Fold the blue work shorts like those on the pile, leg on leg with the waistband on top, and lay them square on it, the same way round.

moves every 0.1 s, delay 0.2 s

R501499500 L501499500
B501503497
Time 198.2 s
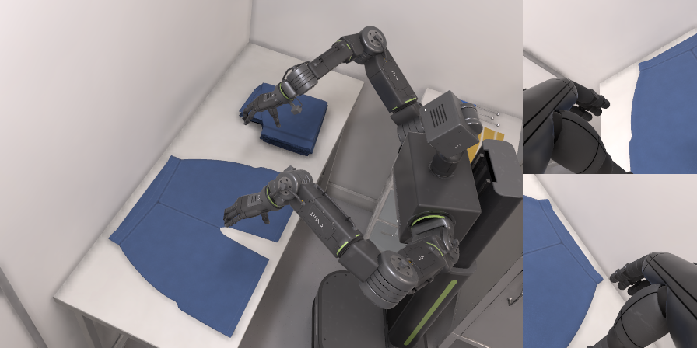C551 R526787536500600500400500508081t513490603i518589604m503590605r489590602l476588586e605747587 L516781443500600500600500493081t513510603i518411604m503410605r489410602l476412586e589744383

B504512490
L501500499 B509525481
B514537472
B518547464
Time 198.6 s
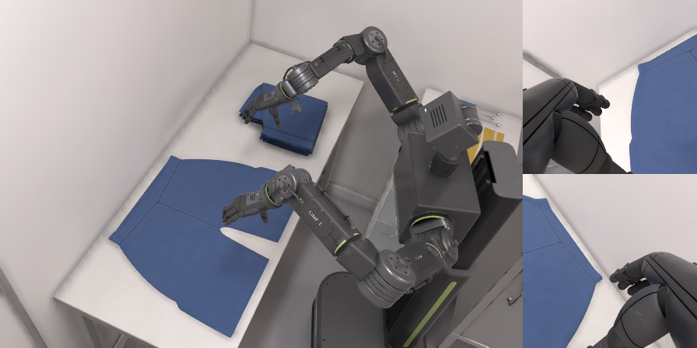C551 R527787536500600499400500509081t513490603i518589604m503590605r489590602l476588586e605747586 L515781444500600500600500491081t513510603i518411604m503410605r489410602l476412586e588744382

B522554457
B524559453
B525562451
B524562452
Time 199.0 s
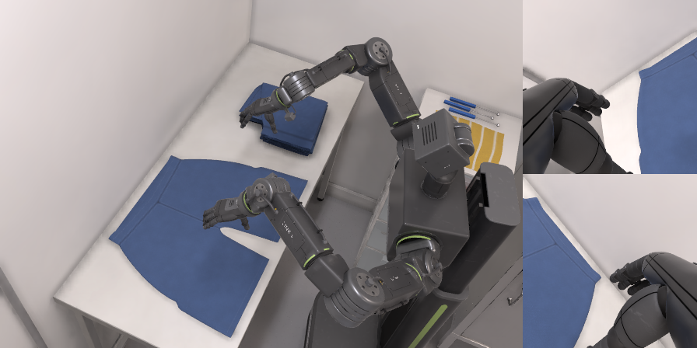C551 R523787529500600500402500522081t513490603i518589604m503590605r489590602l476588586e607747569 L499782438500600500598500479081t513510603i518411604m503410605r489410602l476412586e563744370

B523558454
B521552459
B517544465
B513534473
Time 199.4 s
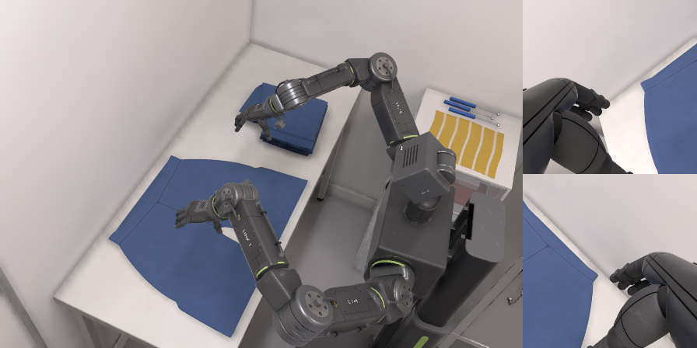C551 R518787523500600500406500534081t513490603i518589604m503590605r489590602l476588586e608747552 L483782436500600500594500466081t513510603i518411604m503410605r489410602l476412586e538744360

B508522483
B504510492
B501502493
B501500485
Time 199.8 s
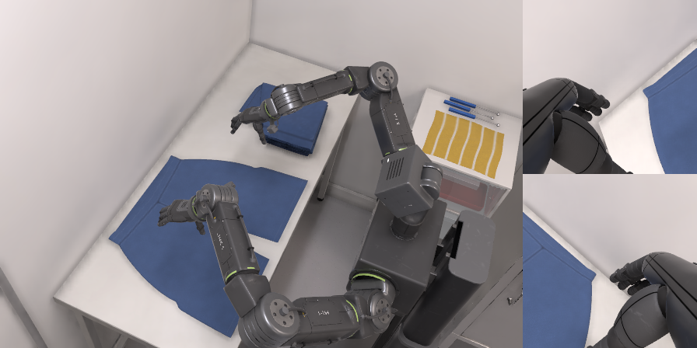C551 R516787521500600500408500540081t513490603i518589604m503590605r489590602l476588586e608747545 L476782437500600500592500461081t513510603i518411604m503410605r489410602l476412586e527744357

B502500473
B504501461
B505501451
B506501441
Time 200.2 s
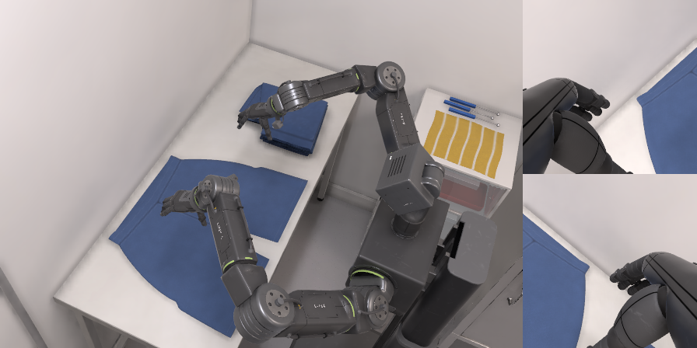C551 R523787529500600500411500546081t513490603i518589604m503590605r489590602l476588586e615747546 L477781448500600500589500454081t513510603i518411604m503410605r489410602l476412586e521744364

B507501433
B507502427
B507502422
B508502419
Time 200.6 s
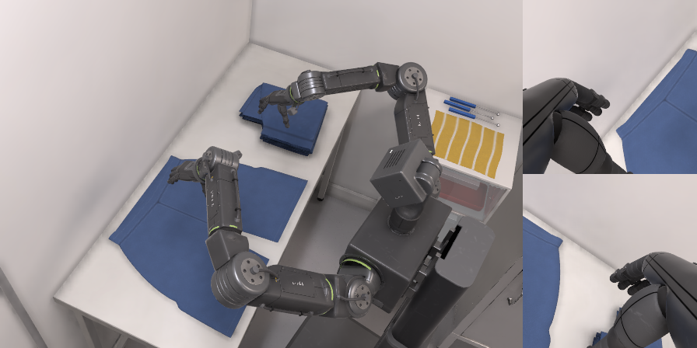C551 R541787547500600500421500562081t513490603i518589604m503590605r489590602l476588586e635747546 L481781475500600500579500439081t513510603i518411604m503410605r489410602l476412586e509744385

B509502417
B508502418
B508501420
B508501424
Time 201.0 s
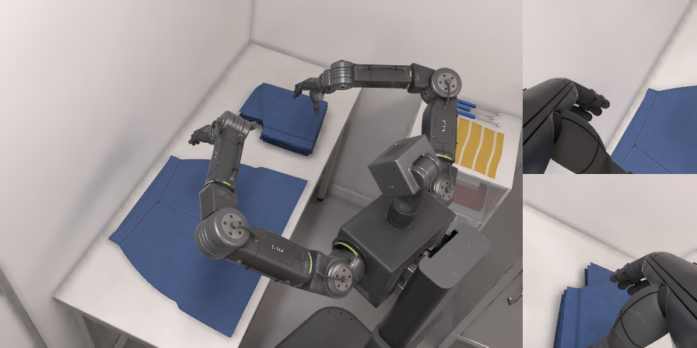C551 R568787564500600500438500578081t513490603i518589604m503590605r489590602l476588586e659747541 L493782508500600500562500422081t513510603i518411604m503410605r489410602l476412586e499744414

B507502429
B506502437
B505501446
B504501455
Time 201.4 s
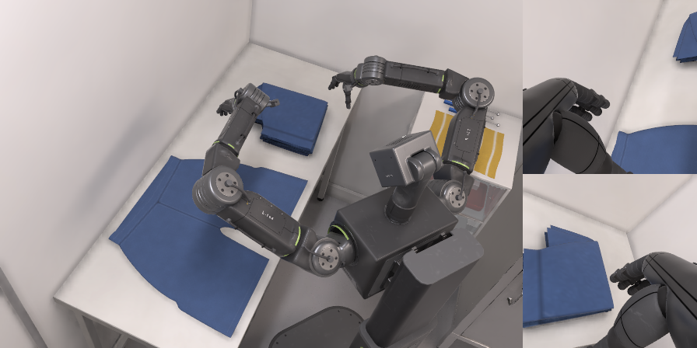C551 R593788572500600500453500588081t513490603i518589604m503590605r489590602l476588586e675747534 L508782531500600500547500412081t513510603i518411604m503410605r489410602l476412586e497744435

B503501466
B503501477
B502500489
hold
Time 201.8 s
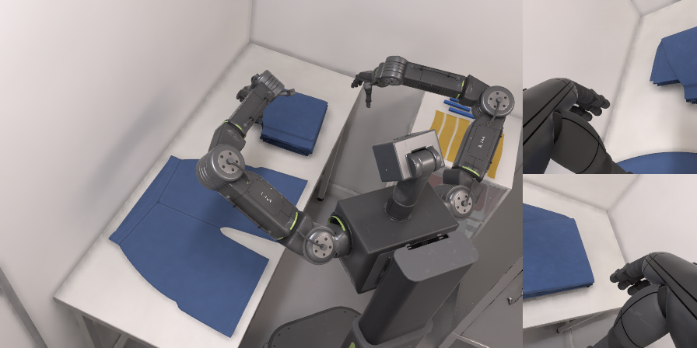C551 R609787575500600500465500594081t513490603i518589604m503590605r489590602l476588586e689747526 L521781545500600500535500406081t513510603i518411604m503410605r489410602l476412586e498744454

hold
hold
hold
hold
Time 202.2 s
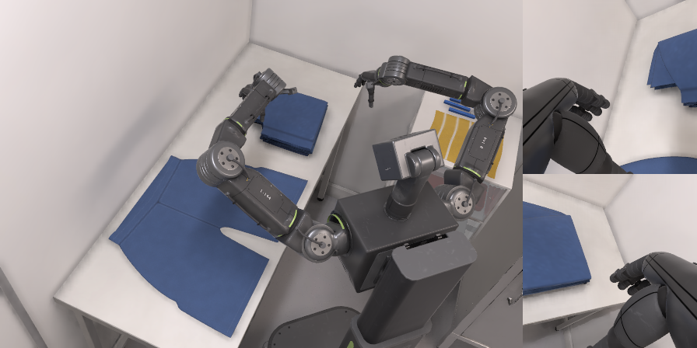C551 R610787575500600500465500594081t513490603i518589604m503590605r489590602l476588586e689747526 L521781546500600500535500406081t513510603i518411604m503410605r489410602l476412586e498744455

hold
R500503499e499504501 L500503499e500504502
R500511499e499512501 L500511499e500512501
R501521499e499521501 L500521498e500521501
R501529499e499528501 L501529499e500528501
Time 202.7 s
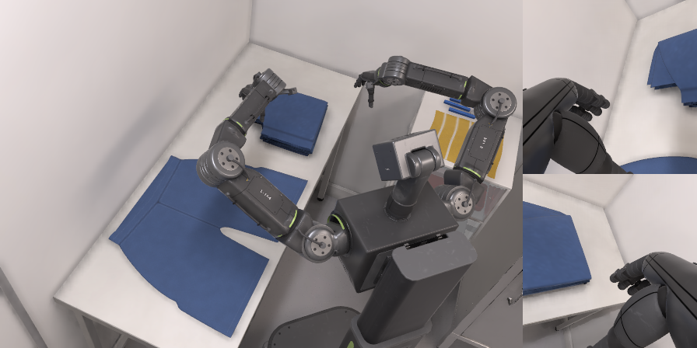C551 R610788575500600500465500594081t513490603i518589604m503590605r489590602l476588586e689748526 L521782546500600500535500406081t513510603i518411604m503410605r489410602l476412586e498745455

R500533499e499531501 L501533499e500531502
R500532499e499531501 L501532499e500531502
R500526499e499529501 L500526499e501529501
R501517499e499521500 L500516499e501521501
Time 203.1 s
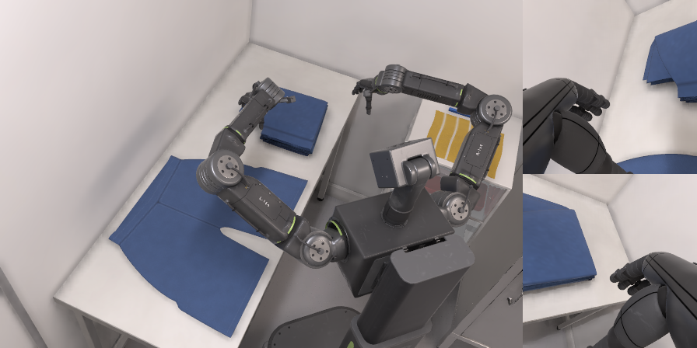C551 R610798576500600500465500594081t513490603i518589604m503590605r489590602l476588586e689757526 L521792546500600500535500406081t513510603i518411604m503410605r489410602l476412586e497754455

hold
R500502498
R500500498
hold
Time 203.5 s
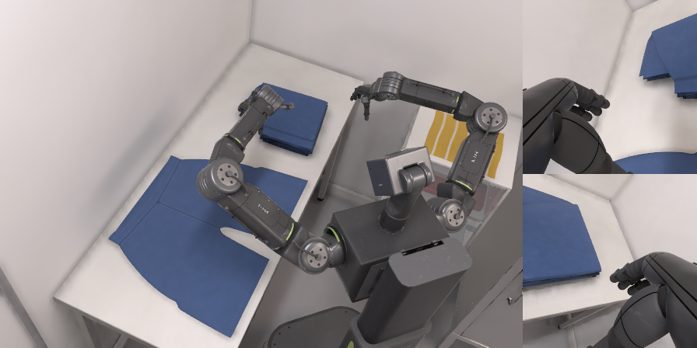C551 R610802576500600500465500594081t513490603i518589604m503590605r489590602l476588586e689762526 L521796546500600500535500406081t513510603i518411604m503410605r489410602l476412586e498759455

hold
R498500497500497500500t500501501i500499501m500498500r500498500l500499501 L496502499500501500500t500499500i500501500m500502500r500502500l500501501
R495501495500494500500t500507501i500493501m500493500r500493500l500495503 L492504499t500493501i500507501m500507500r500507500l500505503
R493502493500491500500t500511501i500488501m500488500r500488500l500491504 L487505500500502501500t500488501i500512501m500512500r500512500l500509504
R491502492500490500500t500514501i500490500m500488500r500488500l501491504 L484506500500503501500t500485501i500514501m500512500r500512500l501509504
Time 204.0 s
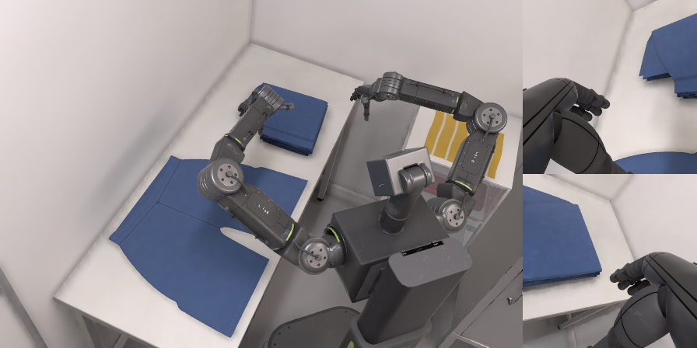C551 R610802575500600500464500593081t513491604i518587605m503588605r489588602l476587586e689762526 L521797546500600500534500406081t513509604i518412605m503412605r490411602l476413586e497760454

R490503491500488500500t500512500m500488500r500488500l501492503 L482507500501504501500t500488500i500512500m500512500r500512500l501508503
R488503490500487500500t500505500i500493499m500495500r500495500l500492502 L480508501501504501500t500495500i500502500m500501500r500506500l500505502
R487503489500486500500t500504500i500497500m500495500r500495500 L478509501501504501500t501479497i500510499m500507499r500505500l500506501
R486503488500485500500i500496500m500497500 L477509501500504501500t500498500i500502500m500504500
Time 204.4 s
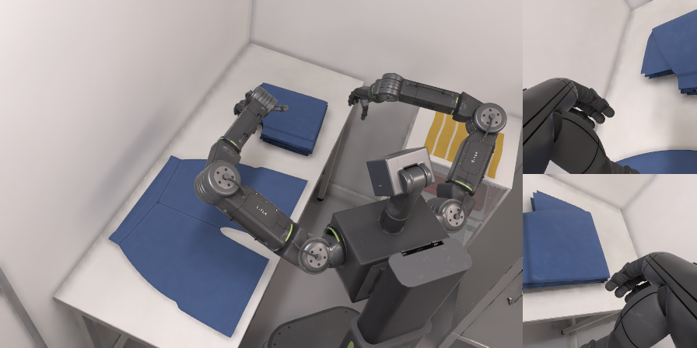C551 R607803573500600500454500589056t513506605i518575606m503573605r490573602l477576591e689763526 L516799546499600500531500405053t513494605i518428606m503427605r490427602l477424591e495762453

R485504487500484500500t500510500i500498500 L476510501500504502500t501485498i500509499m500506499l500502500
R485505487500483501500t500501500i500499500 L475510501500505502500t499508501i500498500m500501501
R484505486500482501500t500508499i500495499m500497499 L474511501501505502500i500497500
R483506485500481501500t500497500i500499500m500499500 L472513501501505501500
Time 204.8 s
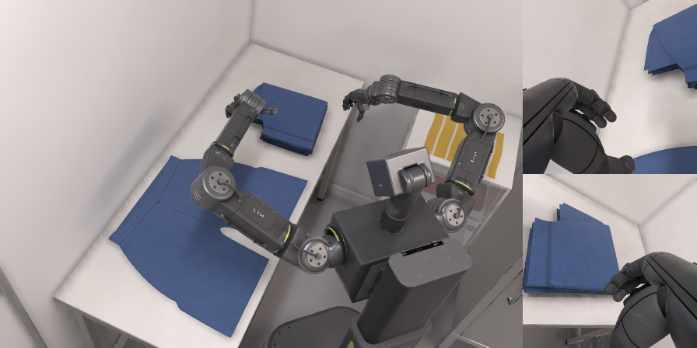C551 R602804570501600500440501580046t513512605i518570605m503570605r490570602l477571592e688765528 L508802547498600500527501404036t513482604i518435605m503431605r490430602l477428592e493766452

R482507485500480500500e494505505 L471513501501505502500t500504500e494511496
R482508484500479500500i500502500m500501500e492505506 L471514501501506502500e495510497
R482509484500478500500m500501500 L470515501501506502500
R481509484500478501500 L470515502501506502500
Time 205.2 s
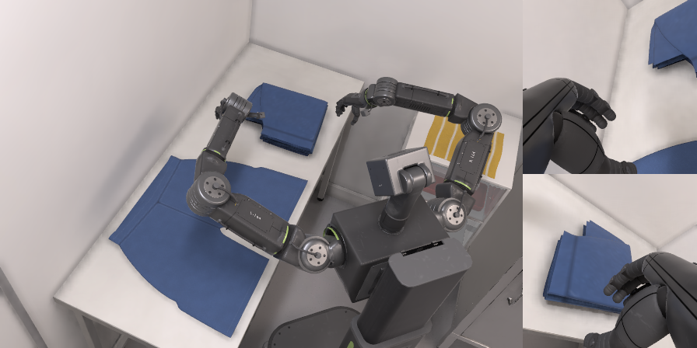C551 R597807565500600500425500566046t513510605i518569605m503569605r490570602l477571592e687767529 L500806547497600501522502402048t512491605i518430605m503431606r490430602l477428592e490770450

R480510484500478501500 L470517502500506502500
R480512484500477501500 L470518502500506502500
R480514483500477500500 L470518502501507502500
R481515482500477500500 L471519501501507502500
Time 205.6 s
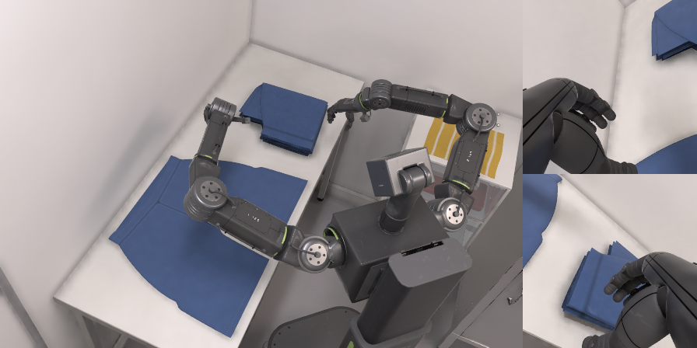C551 R591810560500600500412500547047t513509605i518569605m503570605r490570602l477571592e684769532 L490811548495600502515502401048t512491605i518430605m503431606r490430602l477428592e489774449

R480517482499477500500 L471520501501507502500
R480518483499477501500e483514511 L472521501501506502500
R480520483499476501500 L473522502501506502500
R481521483500476501500 L475523502501506502500
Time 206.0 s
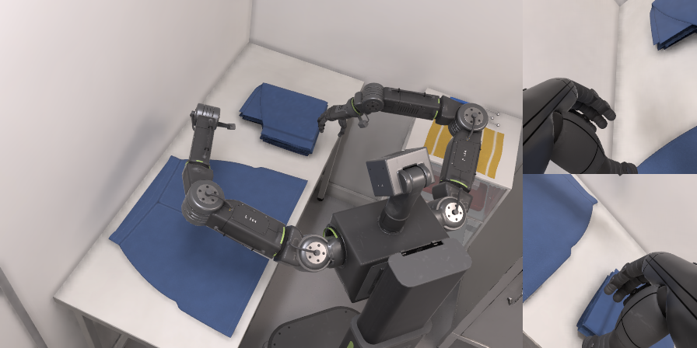C551 R585814556501600501404500526047t513509605i518569605m503570605r490570602l477571592e681772534 L482816549493600502508503400048t512491605i518430605m503431606r490430602l477428592e487777449

R482522483500477500500 L477523501501506502500
R482524483500478500500 L478524501500506502500
R482525484500478500500 L479524501500506502500e501510508
R483527484500478501500 L480525501500505502500e501511509
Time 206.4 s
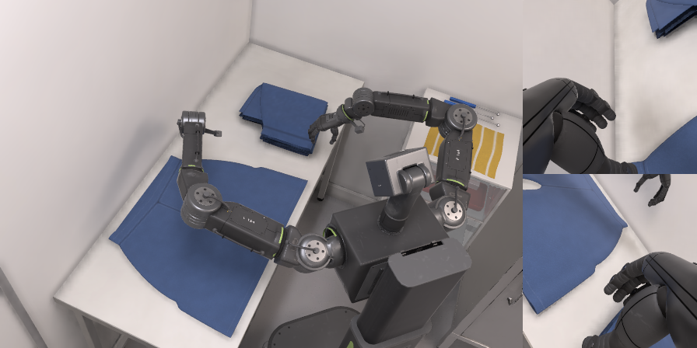C551 R579820551500600500400500501047t513509605i518569605m503570605r490570602l477571592e675777537 L473823549492600504501504400048t512491605i518430605m503431606r490430602l477428592e487782451

R483528485500479501500 L482525501501505502500
R484528485500480501500 L484525501501504502500
R485528486500481500500 L486524500500504502500
R486528486500481500500 L487524500500504502500
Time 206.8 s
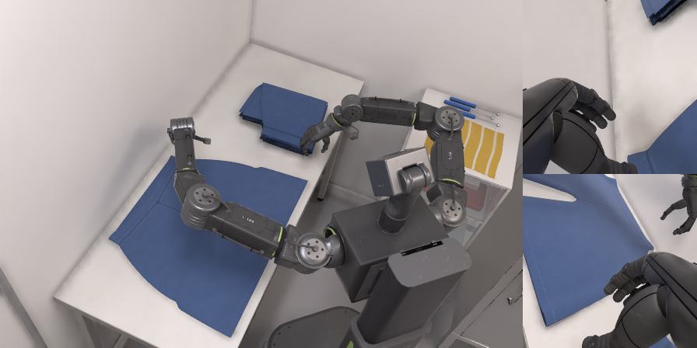C551 R573828546500600500403500477047t513509605i518569605m503570605r490570602l477571592e668784540 L466832550491599504495504400048t512491605i518430605m503431606r490430602l477428592e486786453

R487527487500482500500e478519504 L488523500
R488526487500483500500e478518503 L489522500500503501500
R488525488500484500500e478516502 L490521500500503501500
R489523489500486500500 L491520500500503501500
